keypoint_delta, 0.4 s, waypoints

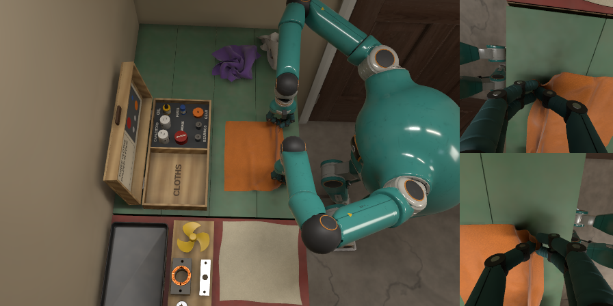R 232 1325 768, 5 100 0, 100 -5 5, 0, tips 0 -6 143, 12 7 145, -12 6 144. L 239 1322 547, 6 100 0, -100 6 -6, 0, tips 0 5 143, 12 -5 144, -12 -7 144. Base. Camera 2126, 4 90 44, 100 -4 0

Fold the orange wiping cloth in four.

R475483501515500500515497499t500525483i500479488m500480489 L471482500514499500514497499t500475483i500519489m500521489
